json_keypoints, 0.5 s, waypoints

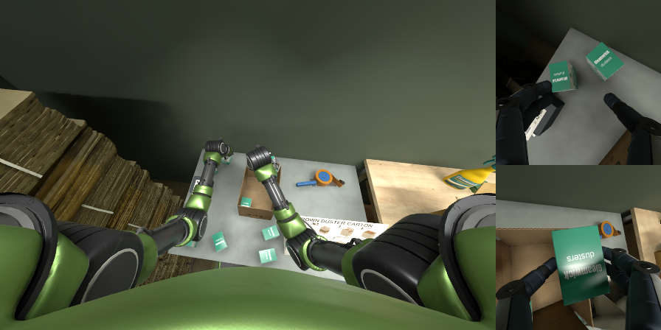R 512 -103 321, 33 -55 -76, -20 -83 52, 53, tips 0 -36 145, 12 34 147, -12 34 147. L 643 167 204, 30 36 -88, 36 -90 -25, 73, tips 0 46 145, 12 -45 147, -12 -45 147. Base. Head 0 60. Camera 102 1 1041, 50 0 -87, 0 -100 0
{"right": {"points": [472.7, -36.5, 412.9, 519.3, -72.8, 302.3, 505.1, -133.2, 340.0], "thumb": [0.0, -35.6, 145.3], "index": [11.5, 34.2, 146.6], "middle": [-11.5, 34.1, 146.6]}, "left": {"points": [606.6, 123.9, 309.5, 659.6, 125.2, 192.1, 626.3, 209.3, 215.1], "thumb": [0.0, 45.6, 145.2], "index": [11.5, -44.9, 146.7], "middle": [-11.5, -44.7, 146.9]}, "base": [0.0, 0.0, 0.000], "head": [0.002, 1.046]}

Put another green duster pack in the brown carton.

{"right": {"points": [475.3, -24.9, 412.5, 517.2, -64.8, 303.5, 502.3, -113.7, 331.1], "thumb": [0.0, -26.6, 143.8], "index": [11.5, 27.0, 145.6], "middle": [-11.5, 27.0, 145.6]}, "left": {"points": [609.3, 230.5, 242.6, 676.4, 221.6, 133.1, 621.0, 297.0, 132.9], "thumb": [0.0, 45.4, 145.2], "index": [11.5, -45.2, 146.7], "middle": [-11.5, -44.5, 146.9]}, "base": [0.1, 0.0, 0.000]}
